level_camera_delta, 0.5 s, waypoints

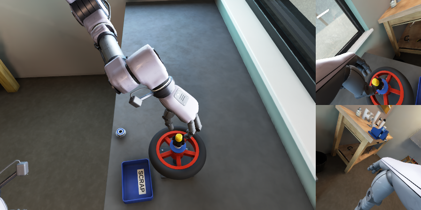R -321 570 66, 0 100 0, 34 0 -94, 96, tips 15 -12 123, 26 105 124, 5 106 125, -16 106 122, -40 102 103. L 55 516 328, -1 100 0, -90 0 44, 36, tips 15 -22 125, 23 -73 125, 5 -73 126, -11 -40 66, -27 -38 59. Base. Camera 735, -1 77 63, 100 1 0

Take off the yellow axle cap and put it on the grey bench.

R500503501500500500500 L503501499500499499502t500501500i500499500m500500500r500500500l500501500 B500500500
